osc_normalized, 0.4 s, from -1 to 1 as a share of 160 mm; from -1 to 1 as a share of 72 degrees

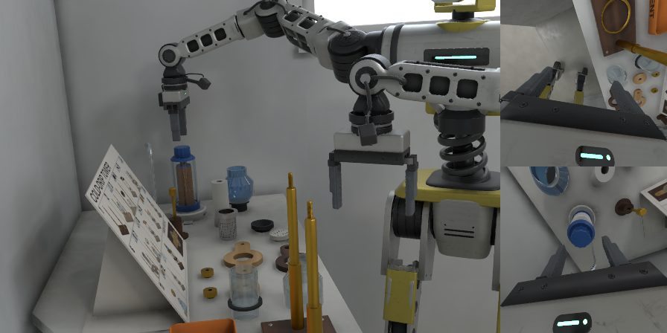R -26 -733 996, 0 0 -100, 93 36 0, 66. L 396 -76 988, 0 0 -100, 0 -100 0, 110. Base. Camera 1346 215 1307, -85 -46 -24, -46 89 -6

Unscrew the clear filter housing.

[-0.038, -0.004, -0.228, 0.001, 0.000, -0.026, -0.21, 0.000, 0.000, 0.000, 0.000, 0.000, 0.000, -1.00, 0.000, 0.000, 0.000]
